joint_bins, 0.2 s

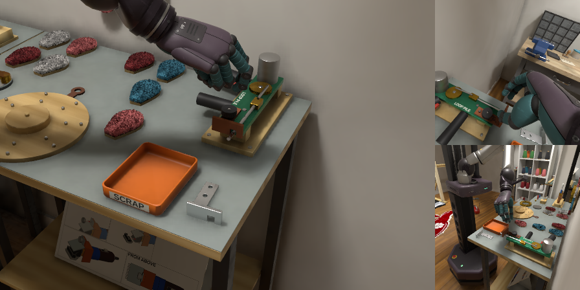R joints -54 58 -66 115 38 6 58, 568 -88 143, 40 -6 -91, 30 -94 19, 30, tips 15 24 124, 24 69 125, 6 69 125, -10 40 66, -22 39 60. Torso joints 713. Base. Camera 24 -483 519, 64 48 -60, 62 -79 4

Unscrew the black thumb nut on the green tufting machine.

145 135 127 85 96 205 189 78 128 128 128 128 128 128 128 128 128 128 128 128 128 128 128 128 128 128 128
